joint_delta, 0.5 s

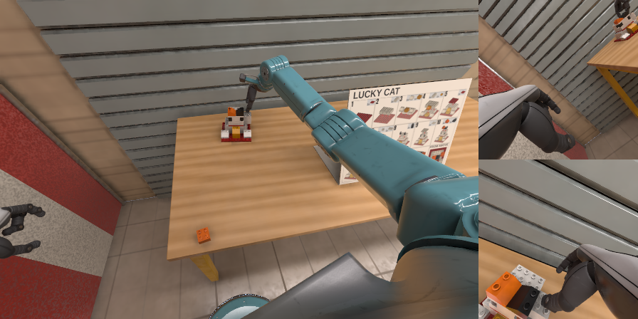R joints 74 26 -32 50 34 -63 37, 752 -341 108, 13 26 -96, 90 -44 0, 32, tips 15 14 125, 15 80 125, 6 44 73. L joints 4 49 8 132 41 -60 18, 495 321 113, 33 -7 -94, -92 19 -34, 32, tips 16 -15 124, 15 -79 126, 6 -44 74. Torso joints 219. Base. Head -25 49. Camera 177 -33 509, 59 -28 -76, -42 -91 0

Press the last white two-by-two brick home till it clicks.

R487494501481497528495500t499501500i500500500m500500501 L503500497498499499500499t500500500m500500500 B500500500
